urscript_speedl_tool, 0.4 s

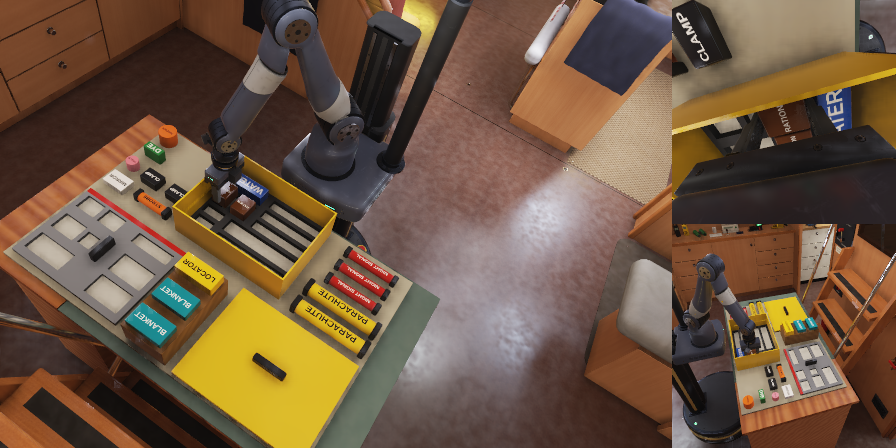R -101 1121 849, 0 100 0, 52 0 85, 58. Base. Camera 1191, 16 81 56, 98 -19 0

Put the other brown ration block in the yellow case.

speedl(in_tool([0.000, 0.000, 0.021, 0.00, 0.00, 0.00]), a=5)
rq_move(140)
set_base([0.000, 0.000, 0.000])
